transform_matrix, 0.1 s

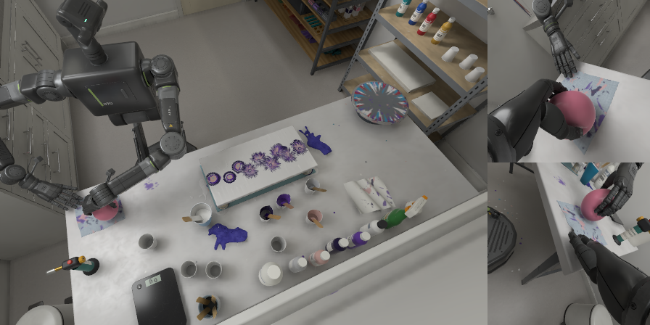R 338 -366 -14, 3 2 -100, 51 86 4, 29, tips 56 104 74, 26 143 97, 4 153 102, -17 145 98, -40 123 85. L 454 -145 66, 0 -1 -100, 24 97 -1, 72, tips 16 -2 124, 21 -88 126, 4 -89 125, -12 -86 122, -28 -85 109. Base. Camera 890 395 1097, -46 9 -89, 19 98 0
right matrix: -0.862 0.506 0.033 0.338 0.507 0.862 0.024 -0.366 -0.016 0.037 -0.999 -0.014; gripper: 0.029; thumb: 0.056 0.104 0.074; index: 0.026 0.143 0.097; middle: 0.004 0.153 0.102; ring: -0.017 0.145 0.098; little: -0.040 0.123 0.085
left matrix: -0.972 0.236 -0.001 0.454 0.236 0.972 -0.008 -0.145 -0.001 -0.008 -1.000 0.066; gripper: 0.072; thumb: 0.016 -0.002 0.124; index: 0.021 -0.088 0.126; middle: 0.004 -0.089 0.125; ring: -0.012 -0.086 0.122; little: -0.028 -0.085 0.109
base: 0.000 0.000 0.000

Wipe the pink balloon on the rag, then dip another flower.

right matrix: -0.862 0.507 0.007 0.334 0.507 0.862 -0.001 -0.369 -0.006 0.002 -1.000 -0.019; gripper: 0.014; middle: 0.003 0.140 0.115
left matrix: -0.972 0.236 -0.002 0.438 0.236 0.972 0.000 -0.181 0.002 -0.001 -1.000 0.078; gripper: 0.057; thumb: 0.016 -0.008 0.125; index: 0.021 -0.085 0.126; middle: 0.004 -0.088 0.125; ring: -0.013 -0.084 0.122
